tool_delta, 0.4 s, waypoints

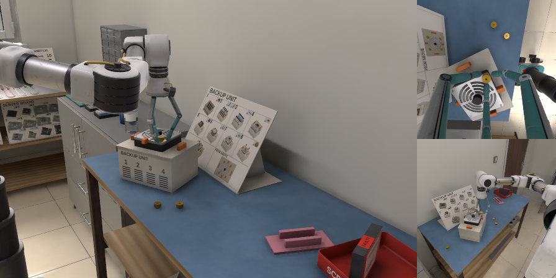R -153 465 1275, 0 100 0, -100 0 -9, 28, tips 0 -21 200, 18 10 199, -18 10 200. Base. Camera 1463, 0 35 94, 100 -1 0

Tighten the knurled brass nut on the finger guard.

R499500500500500369499t500500500i499500500m500500500 B500500500
